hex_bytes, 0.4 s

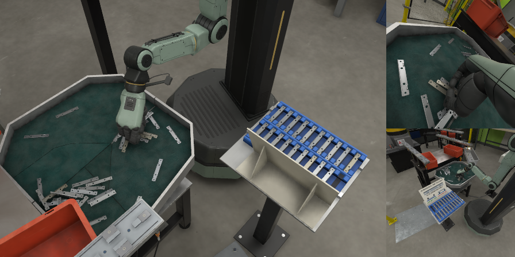R -189 1009 689, -1 100 -3, -27 -4 -96, 0, tips 22 43 129, 24 69 132, 8 52 89, -13 48 80. Base. Camera 1010, -1 81 58, 100 1 0

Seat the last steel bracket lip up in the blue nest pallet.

81A8017D0800800800FFF80B8157F480B7D67EC8018037C88008017C0800800800
